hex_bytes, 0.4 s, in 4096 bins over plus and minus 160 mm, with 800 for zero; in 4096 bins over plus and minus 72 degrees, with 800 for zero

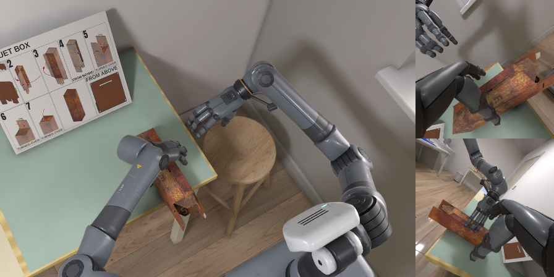R 181 1275 701, -29 94 -18, -80 -34 -50, 94, tips 17 -9 123, 29 102 125, 6 101 125, -18 102 122. L 60 1378 608, -1 100 0, -84 0 -54, 96, tips 17 13 122, 29 -106 124, 6 -107 125, -18 -107 121. Base. Camera 1482, 12 88 46, 99 -13 0

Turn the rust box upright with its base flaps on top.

8008008008008008000758008008008008008008008008008008008008187F599A800800800000800800800800800800800800800800800800800800800
